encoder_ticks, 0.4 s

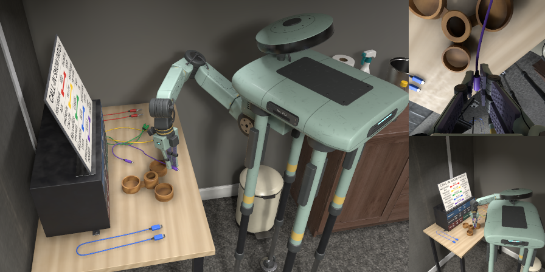R joints -2 109 -77 123 -60 87 114, 337 346 123, -15 -3 -99, 21 -98 0, 11. Torso joints 610. Base. Camera -558 1023 1154, 57 -54 -62, -67 -74 3
2025,3287,1169,3445,1371,3033,3351,11,610,0,0,2048

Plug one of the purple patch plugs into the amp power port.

1925,3247,1168,3379,1352,3130,3004,0,610,0,0,2048
